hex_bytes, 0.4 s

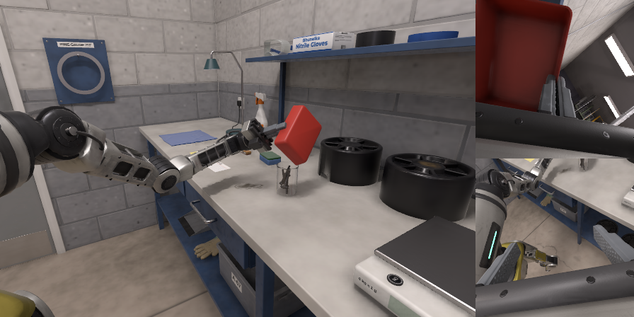R -170 21 104, 11 58 81, 99 1 -14, 110. L 136 164 756, 77 -39 -50, -59 -75 -31, 2. Camera 1287, -1 33 95, 100 2 0

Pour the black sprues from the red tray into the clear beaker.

80080080080080080000081882781480C7F7802FFF
